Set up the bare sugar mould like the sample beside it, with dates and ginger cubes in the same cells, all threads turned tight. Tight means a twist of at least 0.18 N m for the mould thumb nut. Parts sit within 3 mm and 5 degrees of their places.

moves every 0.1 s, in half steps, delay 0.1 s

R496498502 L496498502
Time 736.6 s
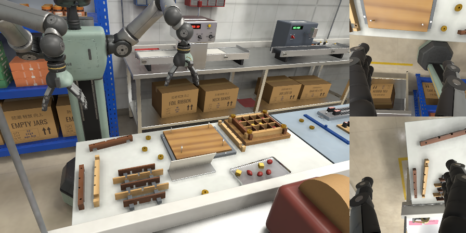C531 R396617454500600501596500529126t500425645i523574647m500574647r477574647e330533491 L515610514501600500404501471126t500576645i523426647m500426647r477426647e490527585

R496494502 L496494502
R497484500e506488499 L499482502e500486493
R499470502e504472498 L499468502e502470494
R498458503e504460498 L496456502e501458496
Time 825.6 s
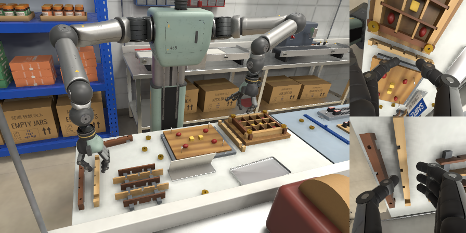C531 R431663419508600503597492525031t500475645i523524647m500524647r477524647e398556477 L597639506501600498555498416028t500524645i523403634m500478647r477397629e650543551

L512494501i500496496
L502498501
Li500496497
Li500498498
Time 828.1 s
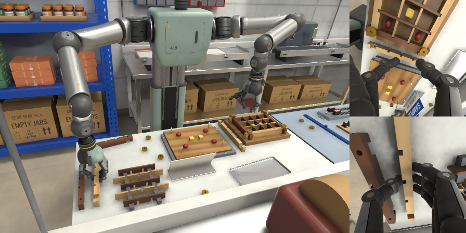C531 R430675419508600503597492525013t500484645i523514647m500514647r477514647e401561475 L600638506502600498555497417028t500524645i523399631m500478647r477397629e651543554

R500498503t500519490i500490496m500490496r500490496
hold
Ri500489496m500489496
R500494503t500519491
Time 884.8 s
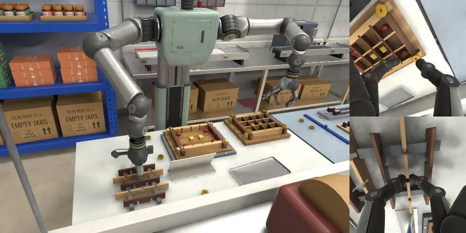C531 R471673422498600508471492595002t500489645i523603629m500509648r477603629e432558463 L651637523503600500592497462028t500524645i523399631m500478647r477397629e661553593

Rt500512494m500480490r500494505
Ri500494505r500494505
Rt500513494i500494505m500481490r500494505
Ri500493505r500494505
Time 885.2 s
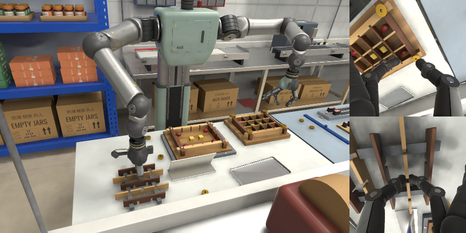C531 R471673422498600508471492595000t500490644i523596634m500507647r477597634e432558463 L651637523503600500592497462028t500524645i523399631m500478647r477397629e661553593

Ri500493505r500493505
R499496502t500512495i500493504r500494504
R499478502i500493504
R499458504i500494504r500496502
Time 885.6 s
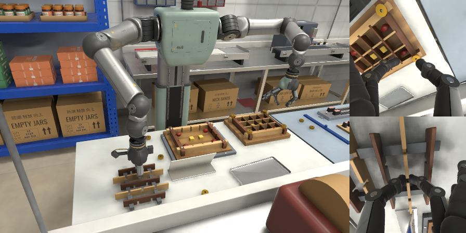C531 R471672422498600508471492595000t500490644i523588640m500507647r477589640e432558463 L651637522503600500592497462028t500524645i523399631m500478647r477397629e661553593

R507444510i500494503r500496502
R519444521r500496502
R537448537i500498501r500495502
R554460554i500497501r500495502
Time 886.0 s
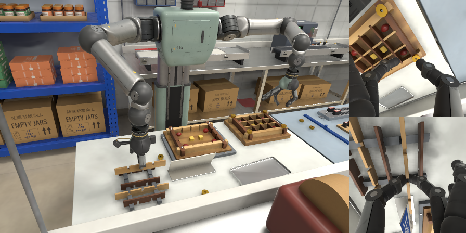C531 R474661425498600508471492595000t500490645i523581644m500507647r477584642e429553464 L651637523503600500592497462028t500524645i523399631m500478647r477397629e661553593

R567474564
R572484567r500496502e533490489
R575490570
R574492571
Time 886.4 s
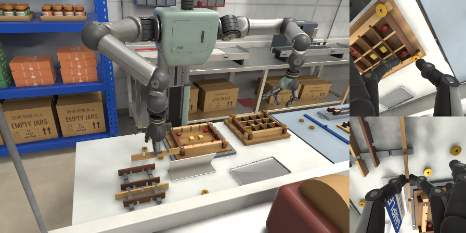C531 R490656438498600507471492595000t500490645i523578645m500507647r477579644e432550463 L651637523503600500592497462028t500524645i523399631m500478647r477397629e661553593

R571494572
R573494570
R574494568
R573496570
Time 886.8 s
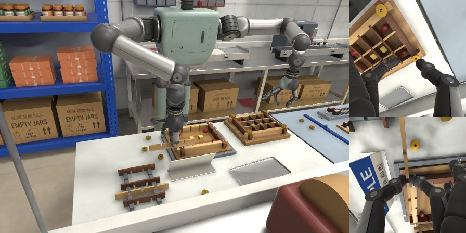C531 R507655453498600507471492595000t500490645i523578645m500507647r477577645e442550460 L651637523503600500592497462028t500524645i523399631m500478647r477397629e661553593

R573496570e571502490
R574496571
R574498568501500498500
R569502565
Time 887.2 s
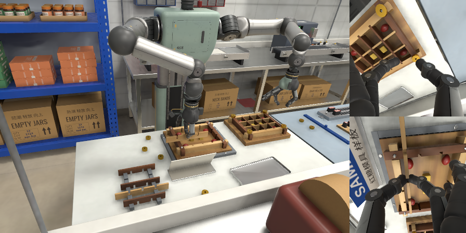C531 R524654468498600508471492595000t500490645i523578645m500507647r477577645e457551458 L652637523503600500592497462028t500524645i523399631m500478647r477397629e661553593

R558508557
R543514543
R526520529
R511522513
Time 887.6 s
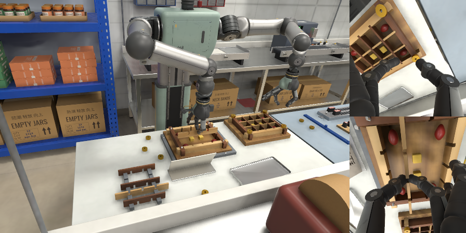C531 R536657479498600508471492595000t500490645i523578645m500507647r477577645e471555458 L652637523503600500592497462028t500524645i523399631m500478647r477397629e661553593

R502514504
hold
hold
hold
R496498502501500498500
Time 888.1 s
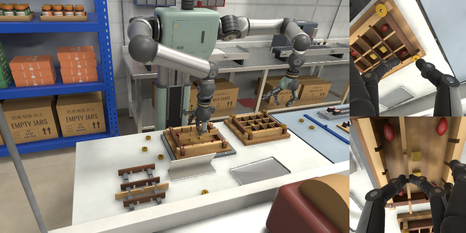C531 R537659480498600508471492595000t500490645i523578645m500507647r477577645e474557458 L651637522503600500592497462028t500524645i523399631m500478647r477397629e661553593

R494500501504498495500
R493502503
R494502501501500496500
R497502500
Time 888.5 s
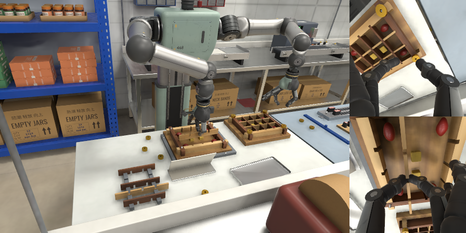C531 R537660480500600510470491595000t500490645i523578645m500507647r477577645e471558458 L652637523503600500592497462028t500524645i523399631m500478647r477397629e661553593

R498502499
R499502502
R498502503
R496502505
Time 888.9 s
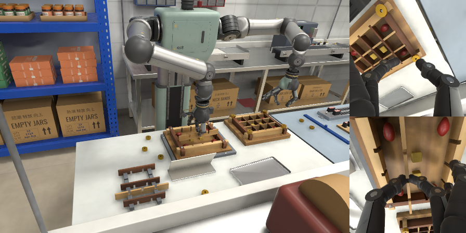C531 R537660480501600510470491595000t500490645i523578645m500507647r477577645e470559457 L652637523503600500592497462028t500524645i523399631m500478647r477397629e661553593

R496504502
R498506499
R500506497499500502500
R499504502
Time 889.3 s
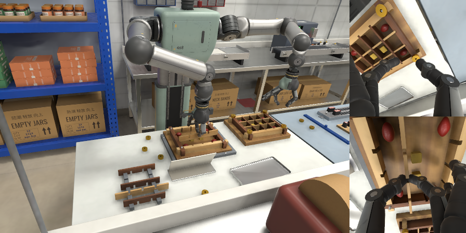C531 R536661480501600510470491595000t500490645i523578645m500507647r477577645e470559458 L652637523503600500592497462028t500524645i523399631m500478647r477397629e661553593

R496504505500500503500
R496506505500500503500
R499508502498500503500
R500508500
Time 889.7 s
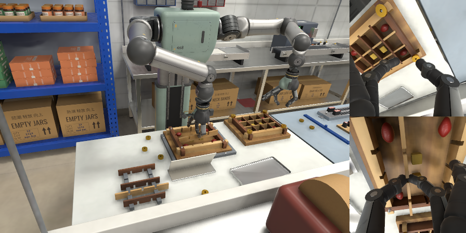C531 R536663481499600510470491595000t500490645i523578645m500507647r477577645e472560458 L652637523503600500592497462028t500524645i523399631m500478647r477397629e661553593

R499508502e512500501
R497510500
R497498500
hold
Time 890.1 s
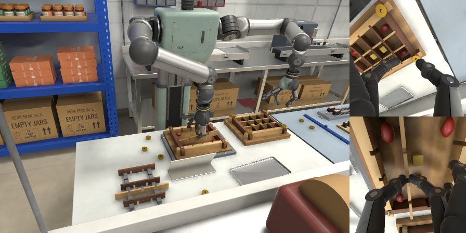C531 R537665480498600508470491595000t500491644i523578645m500507646r477577645e474560458 L652637523503600500592497462028t500524645i523399631m500478647r477397629e661553593

R499500502
R499500502
hold
hold
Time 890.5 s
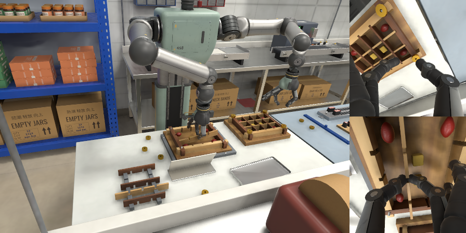C531 R537665480498600509470491595000t500490645i523578645m500507646r477577645e474560458 L652637522503600500592497462028t500524645i523399631m500478647r477397629e661553593

R499496502500500503500
R500478503496500512500e541472505
R502464504493500520500e565452513
R500474503494500515500e551462512
